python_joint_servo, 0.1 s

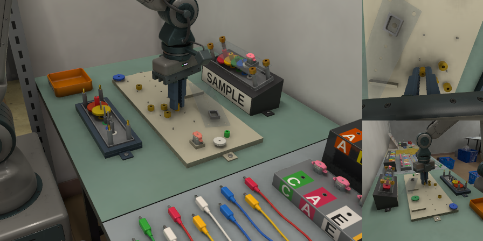R joints 3 11 -1 115 0 54 -109, 474 -28 852, 0 0 -100, -97 -26 0, 11. Torso joints 332. Camera 112 -695 1275, 41 74 -53, 88 -48 1
arm.servo_j([0.058, 0.187, -0.010, 2.007, 0.002, 0.945, -1.904])
arm.gripper.move(0.011)
torso.move(0.332)

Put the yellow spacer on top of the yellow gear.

arm.servo_j([0.058, 0.169, -0.010, 1.990, 0.002, 0.980, -1.903])
arm.gripper.move(0.000)
